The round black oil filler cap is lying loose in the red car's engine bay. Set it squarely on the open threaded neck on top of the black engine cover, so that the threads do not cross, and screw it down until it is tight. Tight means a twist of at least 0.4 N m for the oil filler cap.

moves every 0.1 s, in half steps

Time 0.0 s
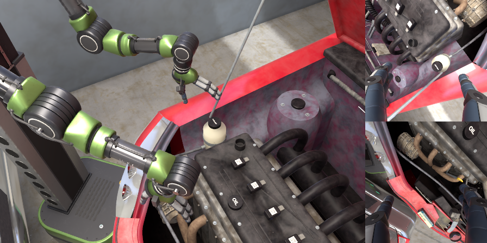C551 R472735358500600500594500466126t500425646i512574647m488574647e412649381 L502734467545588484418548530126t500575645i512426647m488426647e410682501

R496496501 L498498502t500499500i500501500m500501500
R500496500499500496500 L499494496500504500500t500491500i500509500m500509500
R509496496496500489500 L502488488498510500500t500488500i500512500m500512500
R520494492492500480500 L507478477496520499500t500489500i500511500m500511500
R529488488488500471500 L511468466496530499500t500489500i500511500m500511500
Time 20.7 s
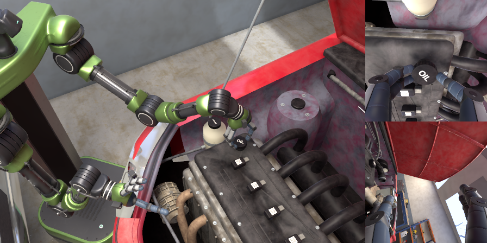C551 R463726362587463467466407515126t500425646i512574647m488574647e364802400 L539769441508599485595497531043t500529644i512468646m488469646e451759476

L504500501498608500500t500476493i500522494m500522494
L502500500498594500500t500492499i500508499m500508499
L502500500498576498500t500501500i500499500m500499500
L502500500498550498500t500502500i500498500m500498500
Lt500503500i500497500m500497500
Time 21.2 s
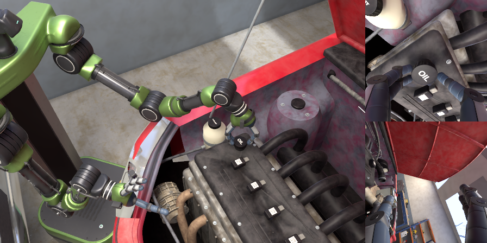C551 R463726362587463467466407515126t500425646i512574647m488574647e364802400 L539769441499598482597497476048t500531644i512465646m488466646e453759482

Lt500504500i500497500m500497500
L500498500498500500500t500508500i500494500m500494500
L498498500500480500500t500507501m500494500
L496498499504456501500i500498500m500497500
L494500499512430502500t500503501
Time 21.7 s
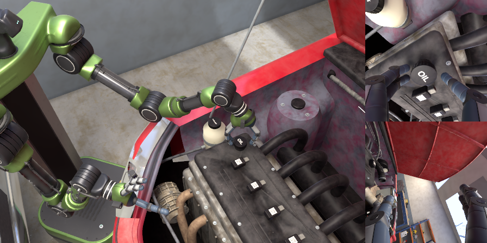C551 R463726362587463467466407515126t500425646i512574647m488574647e364802400 L539770441500598482598497483062t500539645i512460646m488460646e453760482

L494500499518410504500i500501500
L496502497521398506500
L498500498523392509500
L498500500518390510500
L496500501514390509500t500496500i500504500m500504500
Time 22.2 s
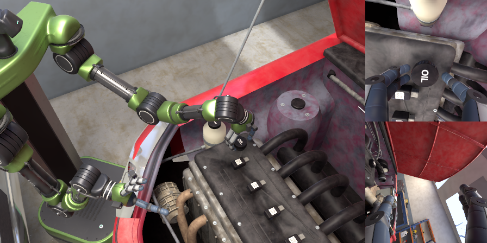C551 R463726362587463467466407515126t500425646i512574647m488574647e364802400 L539770441501600496584501555063t500540646i512461646m488460646e454751472

L495500503509400506500t500495500i500505500m500505500
L495498503506418501500t500495500i500505500m500505500
L497498504504446499500t500495500i500505500m500505500
Lt500495500i500505500m500505500
Lt500495500i500505500m500505500
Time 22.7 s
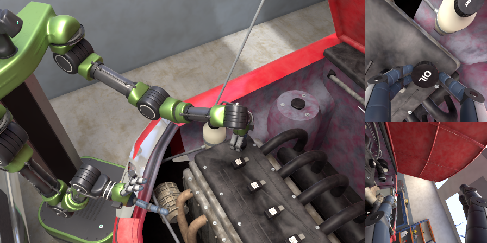C551 R463726362587463467466407515126t500425646i512574647m488574647e364802400 L539771441500600500551500586048t500533646i512467647m488467647e457738467

L498498502500500500500t500494500i500499500m500505500
L498498502500518500500t500494498i500504499m500504499
L498500502500540500500t500481494i500515497m500514497
L498500500500566500500t500469487i500526493m500524493
L498500500500586500500t500466485i500528491m500527491
